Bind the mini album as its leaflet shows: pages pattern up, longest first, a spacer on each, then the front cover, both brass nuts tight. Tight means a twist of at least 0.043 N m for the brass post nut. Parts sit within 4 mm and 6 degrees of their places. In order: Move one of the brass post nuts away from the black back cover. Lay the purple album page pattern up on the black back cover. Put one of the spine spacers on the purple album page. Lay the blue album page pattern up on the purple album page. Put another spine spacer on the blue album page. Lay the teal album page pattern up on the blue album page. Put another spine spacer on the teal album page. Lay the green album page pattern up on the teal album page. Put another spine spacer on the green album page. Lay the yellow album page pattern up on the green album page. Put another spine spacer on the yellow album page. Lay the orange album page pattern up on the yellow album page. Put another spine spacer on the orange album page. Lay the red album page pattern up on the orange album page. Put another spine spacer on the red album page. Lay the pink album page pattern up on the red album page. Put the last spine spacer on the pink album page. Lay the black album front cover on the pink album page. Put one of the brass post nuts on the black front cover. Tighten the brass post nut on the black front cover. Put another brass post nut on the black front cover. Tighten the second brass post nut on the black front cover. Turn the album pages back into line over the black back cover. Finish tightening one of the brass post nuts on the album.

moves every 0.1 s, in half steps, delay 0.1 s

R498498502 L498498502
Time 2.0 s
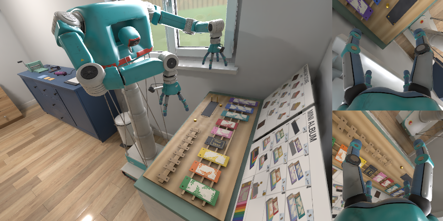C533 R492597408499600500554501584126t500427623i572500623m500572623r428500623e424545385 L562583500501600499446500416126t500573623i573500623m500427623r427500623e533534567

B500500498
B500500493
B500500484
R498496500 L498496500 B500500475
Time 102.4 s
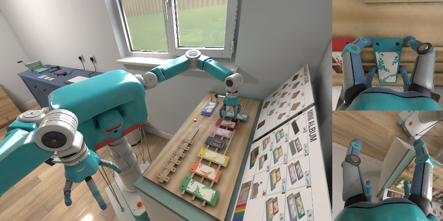C533 R432597314499600500580501560126t500427623i572500623m500572623r428500623e369576300 L573644443500600499481501598093t500555624i551500624m500449624r448500624e528572498

Lt500495500i496500500r504500500
Lt500497500m500504500
Lt500503500i500500499m500501500r500500499
Lt500498500i494500500m500506500r505500500
Lt500496500i493500500m500507500r507500500
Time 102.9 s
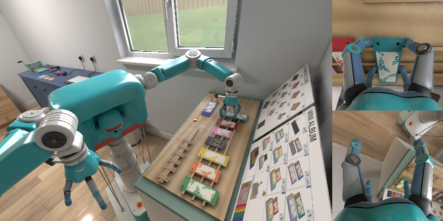C533 R432597314499600500580501560126t500427623i572500623m500572623r428500623e369576300 L573644443500600498481501598086t500551624i549500623m500451623r450500623e528572498

Lt500495500i492500500m500508500r508500500
Lm500507499
Lm500507499
hold
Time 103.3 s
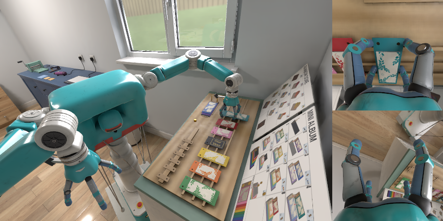C533 R432597314499600500580501560126t500427623i572500623m500572623r428500623e369576300 L573644443500600498481501598083t500549624i547500623m500453623r452500623e528572498

hold
L500486502
L498474502
L497468504500506498500
L495468507502514498500
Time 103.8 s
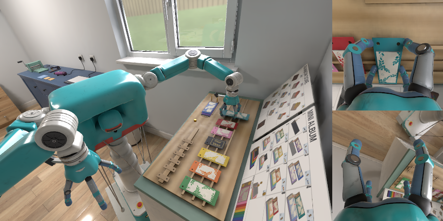C533 R432597314499600500580501560126t500427623i572500623m500572623r428500623e369576300 L573642443500600498481502598083t500549624i547500623m500453623r452500623e527571498

L492464511502530500500
L489460517502542500500
L484460524500552500500
L479466529500556502500
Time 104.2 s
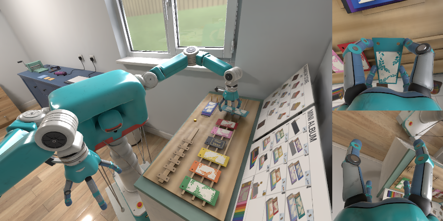C533 R432597314499600500580501560126t500427623i572500623m500572623r428500623e369576300 L572634446501600500501500600083t500549624i547500623m500453623r452500623e525566500

L476476535500558502500
L474488540500558500500
L471492546500558500500
L471496546500558500500
